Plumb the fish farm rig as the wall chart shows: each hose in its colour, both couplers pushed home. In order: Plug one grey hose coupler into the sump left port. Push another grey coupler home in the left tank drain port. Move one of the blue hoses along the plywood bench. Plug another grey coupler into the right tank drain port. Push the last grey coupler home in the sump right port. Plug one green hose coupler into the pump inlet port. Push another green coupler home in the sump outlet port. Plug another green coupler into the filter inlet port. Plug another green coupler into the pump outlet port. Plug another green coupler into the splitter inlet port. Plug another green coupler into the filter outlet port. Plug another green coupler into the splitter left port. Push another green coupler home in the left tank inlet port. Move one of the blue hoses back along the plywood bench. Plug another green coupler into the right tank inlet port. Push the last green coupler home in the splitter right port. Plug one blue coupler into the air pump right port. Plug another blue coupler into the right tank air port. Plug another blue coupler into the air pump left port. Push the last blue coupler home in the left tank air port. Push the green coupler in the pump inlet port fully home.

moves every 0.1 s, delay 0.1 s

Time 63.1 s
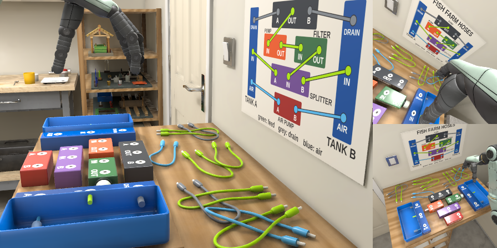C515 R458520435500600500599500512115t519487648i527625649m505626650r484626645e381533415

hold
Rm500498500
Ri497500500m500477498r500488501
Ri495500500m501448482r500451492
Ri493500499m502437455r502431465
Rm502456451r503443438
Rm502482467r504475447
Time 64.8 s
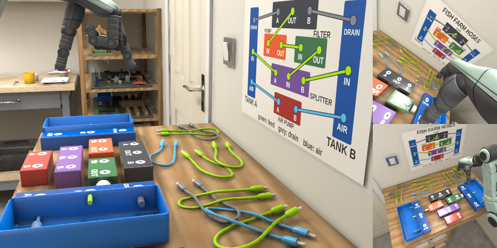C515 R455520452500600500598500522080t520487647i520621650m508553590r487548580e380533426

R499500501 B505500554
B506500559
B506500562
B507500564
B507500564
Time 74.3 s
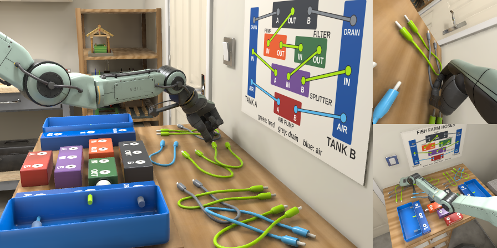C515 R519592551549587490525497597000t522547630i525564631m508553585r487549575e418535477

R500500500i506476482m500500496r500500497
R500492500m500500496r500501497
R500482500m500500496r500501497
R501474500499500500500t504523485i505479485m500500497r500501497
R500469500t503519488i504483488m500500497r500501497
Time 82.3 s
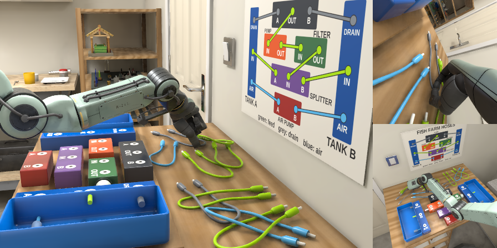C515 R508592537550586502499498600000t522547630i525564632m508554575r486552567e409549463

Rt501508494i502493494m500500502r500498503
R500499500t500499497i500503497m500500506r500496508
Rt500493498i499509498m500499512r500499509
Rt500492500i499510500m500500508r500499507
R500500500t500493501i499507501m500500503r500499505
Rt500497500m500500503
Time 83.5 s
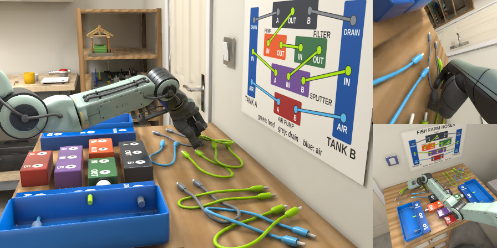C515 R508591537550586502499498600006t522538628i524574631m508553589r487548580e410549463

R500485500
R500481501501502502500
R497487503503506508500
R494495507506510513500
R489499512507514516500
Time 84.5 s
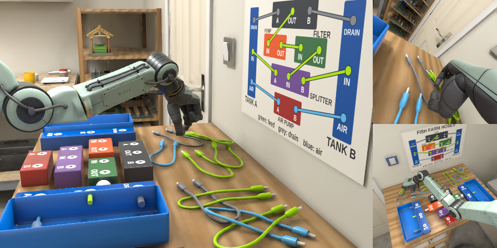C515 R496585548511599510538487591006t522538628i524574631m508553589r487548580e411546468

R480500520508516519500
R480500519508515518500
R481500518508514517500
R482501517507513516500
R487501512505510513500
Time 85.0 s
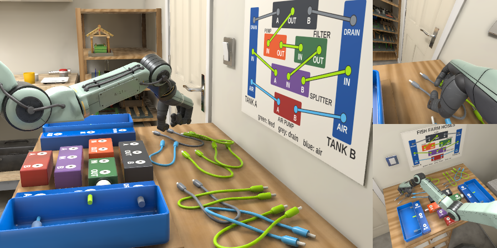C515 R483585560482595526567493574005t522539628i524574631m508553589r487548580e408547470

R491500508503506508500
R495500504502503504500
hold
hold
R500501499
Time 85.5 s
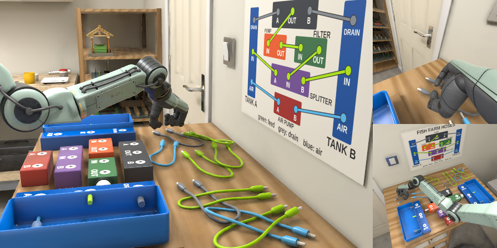C515 R480585563474591532574497568005t522539628i524574631m508553589r487548580e407547470

R500507497499501499500
R500513496499503499500
R500514497
R500513498500501500500
R500512499
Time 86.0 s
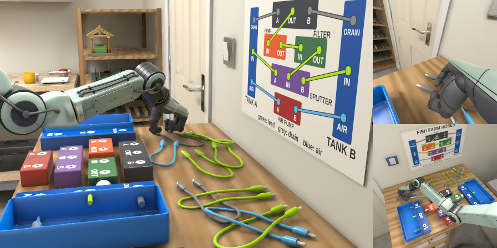C515 R480590561475592532575497566005t522539628i524574631m508553589r487548580e405549469

R500510500
R500505500
hold
R500500500
hold
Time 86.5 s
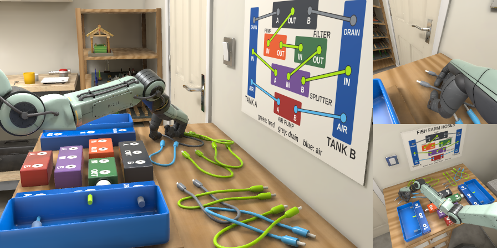C515 R480593561476592532575497566005t522539628i524574631m508553589r487548580e405549469

Ri500498500
Rt500504500i501495500
hold
Rt500504500i501495500
Rt500503500i500495500
Rt500503500i500495500
Rt500503500i501495500
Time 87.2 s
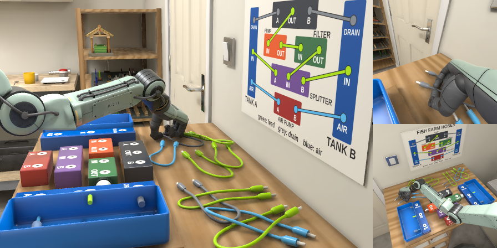C515 R480593561476592532575497566000t523544628i525566631m508553590r487548580e405549469

Rt500504500i501495499
Rt500505499i501494498
Rt500505497i501495497
Rt501514492i502486491m500500497r500500497
Rt502519488i504482487m500499496r500500496
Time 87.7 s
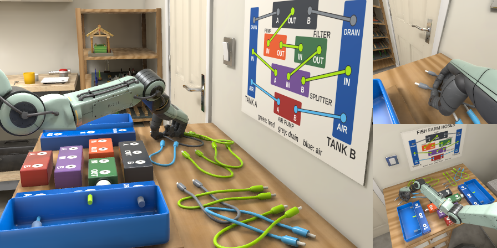C515 R480593561476592532575497566000t523545630i525564632m508553590r487548580e405549469

Ri503482488m500500496
Rt502520488m500500496r500500497
Ri504482487m500500496r500500497
Ri504481487m500500496r500500497
Rt502521487m500500496r500501497
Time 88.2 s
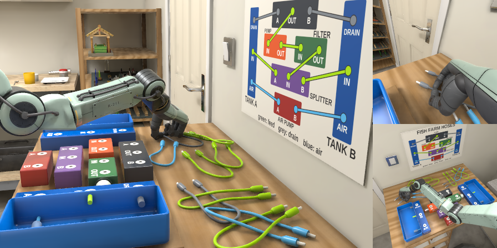C515 R480593561476592532575497566000t523545629i525563631m508552583r487549574e405549469

R500498500t503521487m500500496r500501497
R500490500t503522487i504480486m500500496r500501497
R500481500500500499500t503522486i504479485m500501497r500501497
R500475500500499498500t503523486
R499472499500498497500t503523485i505478484m500501499r500501498
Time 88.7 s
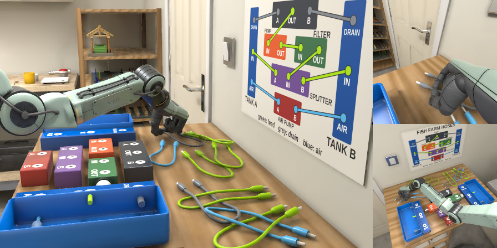C515 R480588561477592532575497566000t523546629i525563631m508553576r486550569e405549469

R500472499501495494500t503524485r500501499
R501474499501493491500t503525484i505477483r500501499
R503474499502492488500
R504473499502491487500t504525483
R504472498502491487500
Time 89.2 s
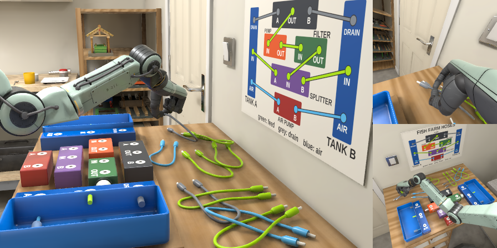C515 R481572561489594532566483573000t523546629i525563631m508554576r486552567e405550469

R504472497502492487500
R504473497501492487500
R504472497501492487500
R503472497502492487500
R503473497502493486500
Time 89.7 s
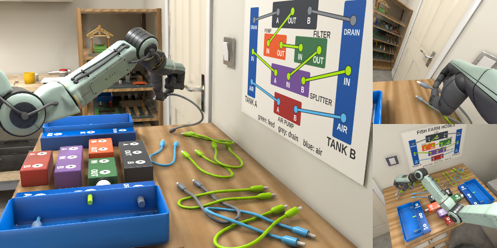C515 R484557560508594534546466582000t523546629i525563631m508554576r486552567e406549468

R503473496502493486500
R502472496501493486500
R502472497501493486500
R503473497501493486500
R503474496501493486500
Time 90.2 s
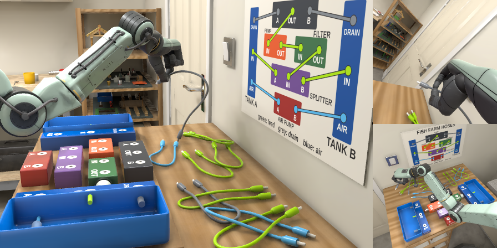C515 R487541558529587539523454586000t523546629i525563631m508554576r486552567e407549467

R502474495500493487500
R501476493500493487500
R500480492499494486500
R497489495495498488500
R494495498490502491500
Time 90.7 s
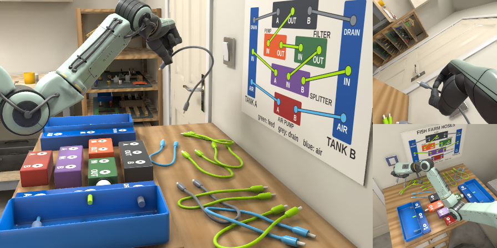C515 R488528555546578542500452588000t523546629i525563631m508554576r486552567e409548466

R490497501488504492500
R487498503488505492500
R483499503487505492500
R480499502487505491500
R477499500488505490500
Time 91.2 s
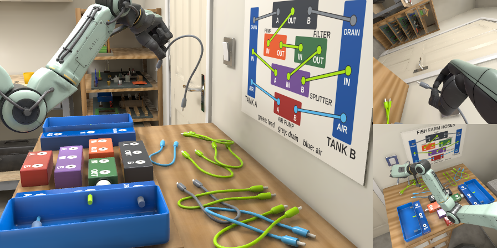C515 R482527554561576521501473596000t523546629i525563631m508554576r486552567e403549474

R475501499489505490500
R474503495489505489500
R473506490490503488500
R475508481491500488500
R479512470492497488500
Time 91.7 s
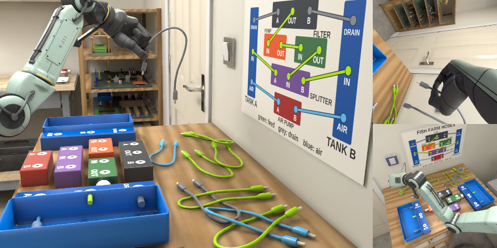C515 R468528550577563502504492600000t523546629i525563632m508554576r486552567e388556473

R487514459495492489500i506476481
R494514452497489490500
R500513449498487492500
R503512450498486494500
R505511453498487496500
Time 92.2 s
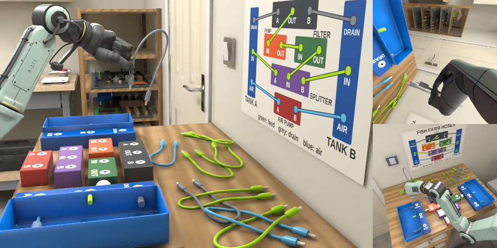C515 R463534529587549511488500599000t524546629i525564632m508554576r486552567e379566454

R506510456499487496500
R506510458499486496500
R506510460499486495500
R505510469500487495500
R504508480500489496500
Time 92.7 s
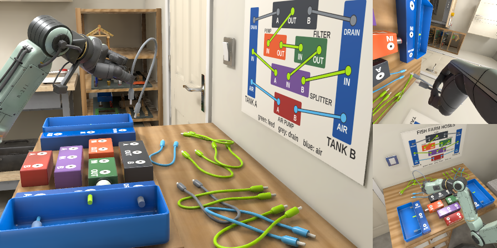C515 R466539506585541533462505592000t524546629i525564632m508554576r486552567e373569438

R502510490500492498500
R501514497
R501512500
R500505500
hold
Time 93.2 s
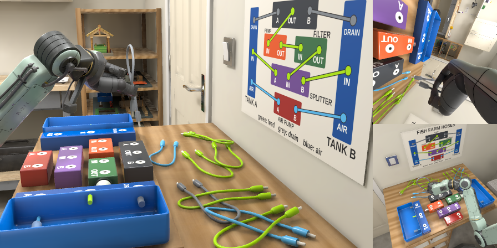C515 R466545501582538543451506587000t524546629i525564632m508554576r486552567e370570435

hold
hold
hold
hold
hold
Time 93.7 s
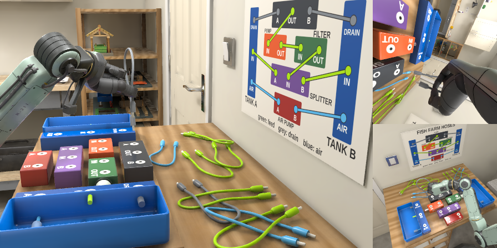C515 R466545501582538543451506587000t524546629i525564632m508554576r486552567e370570435

hold
hold
hold
hold
hold
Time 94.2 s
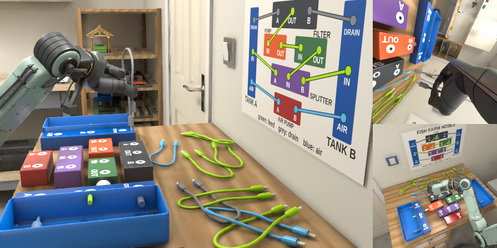C515 R466545501582538543451506587000t524546629i525564632m508554576r486552567e370570435

hold
hold
hold
hold
hold
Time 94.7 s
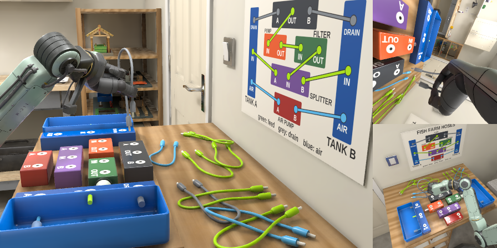C515 R466545501582538543451506587000t524546629i525564632m508554576r486552567e370570435

hold
hold
R500502500502498500500
R500504499503496500500
R500506499504495500500
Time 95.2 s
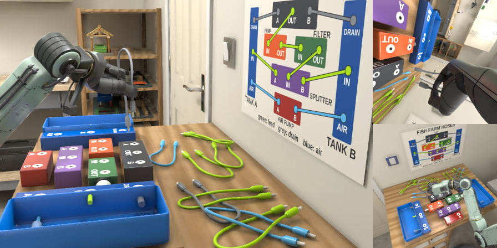C515 R466546501581537546449504586000t524546629i525564632m508554576r486552567e370570435

R500508499505494499500
R500512499504495499500
R501516499503497500500
R500519500
R500520500
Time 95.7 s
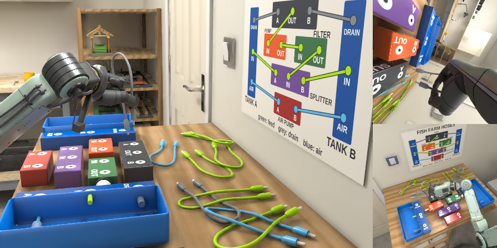C515 R466551501577533554443499582000t524546629i525564632m508554576r486552567e368570433

R500518500
R500514500
R500508500
hold
hold
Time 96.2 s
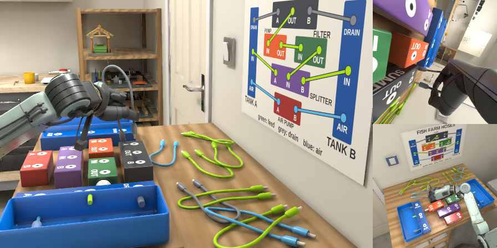C515 R466560501577533555443499582000t524546629i525564632m508554576r486552567e364571433

hold
hold
R499504499501500501500
R499509499502500502500
R500510499
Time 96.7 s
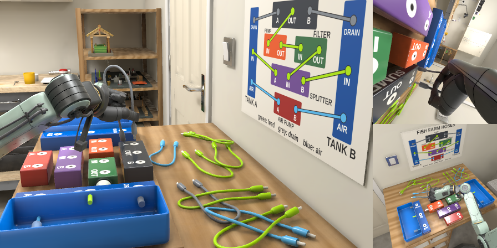C515 R466561501577533555443497582000t524546629i525564632m508554576r486552567e363571433

R500508500
R500508500
R500510500
R500512500
R500513500
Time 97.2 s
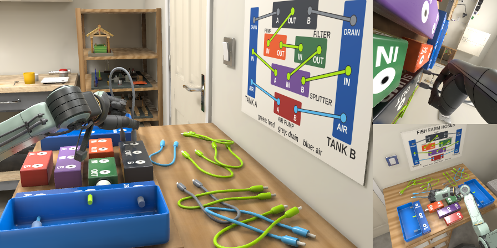C515 R466566500577533555443496582000t523546629i525564632m508554576r486552567e361571432

R500515500
R500516500
R501512501
R500510501
R500503501
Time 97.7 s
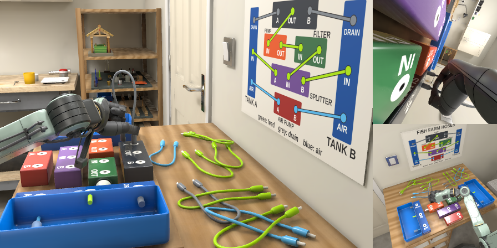C515 R466568500577532555443497582000t523546629i525564632m508554576r486552567e360571432

R501498501
R501499501
R500501500
hold
hold
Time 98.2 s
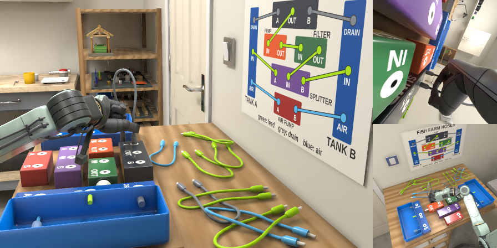C515 R466567501577533555443497582000t523546629i525564632m508554576r486552567e361571432

hold
hold
hold
R500500500
hold
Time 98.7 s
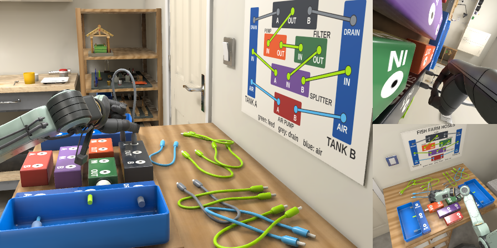C515 R466567501577533555443497582000t523546629i525564632m508554576r486552567e361571432

hold
hold
R500500500
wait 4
Rt502522486i505479484m500500501r500500501
R500501499t500510493i502492492m500499506r500498506
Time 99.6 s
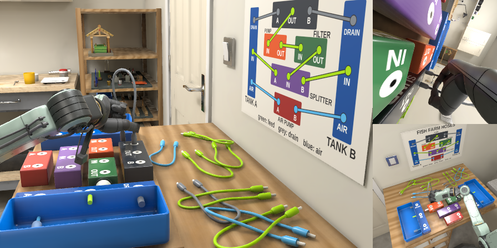C515 R466567501576533555443496582000t523546629i525564632m508554576r486552567e361571432

R499502499t499497498i500506497m500500507
Rt499493500i499509499m500499507r500497509
Rt499491502i499509500r500499507
Rt499494501i499506501m499500503
Rt500498500i500501500m499500505r500500502
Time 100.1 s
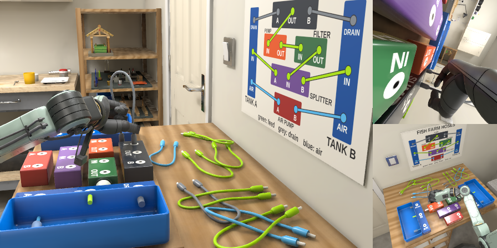C515 R466567500576533555443496582005t522539629i524574631m508552585r487548578e361571432

Rm500500503
Rt500501500m500500503
hold
R498499498
R496499496
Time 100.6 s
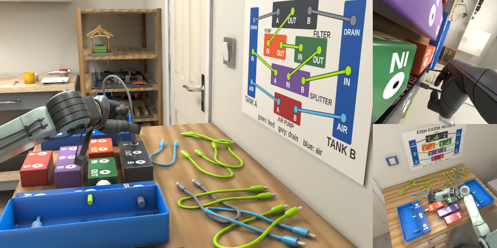C515 R466567500576533555443496582006t522538628i524574630m508552589r487548579e361571432

R492497495
R489495493
R488489491
R487481490
R490472492
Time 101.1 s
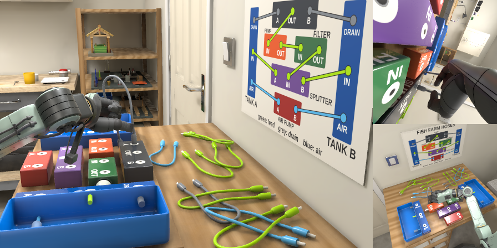C515 R460563496576533555443496582005t522539628i524574630m508552589r487548580e356571431

R494465495
R497466498
R499475500
R500485500
R500494500
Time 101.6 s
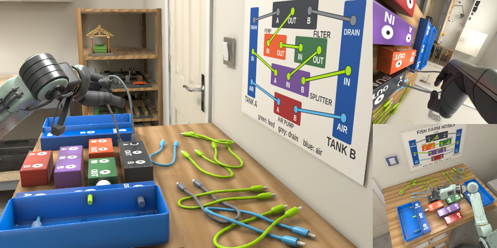C515 R458547494577533555443497582005t522539628i524574630m508552589r487548580e362571432

hold
hold
R496495491
R492490482
R490488477
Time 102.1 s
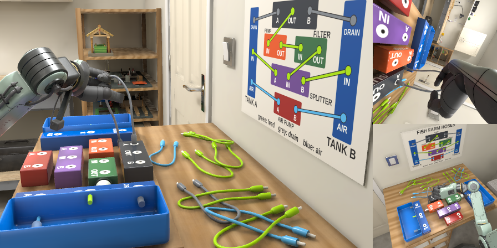C515 R456545491577533555443496582005t522539628i524574630m508552589r487548580e361571431

R490487475
R491488478
R493491483
R496495491
hold
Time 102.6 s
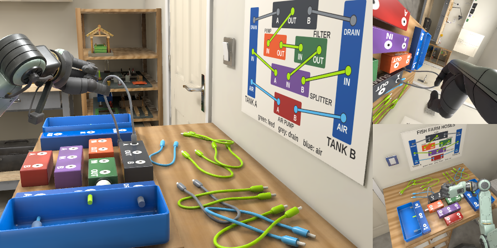C515 R452539480577533555443496582005t522539628i524574630m508552589r487548580e361571431

R500500500
hold
R500499501
R499495510499501501500
R499491521498502503500
R498487533497503505500
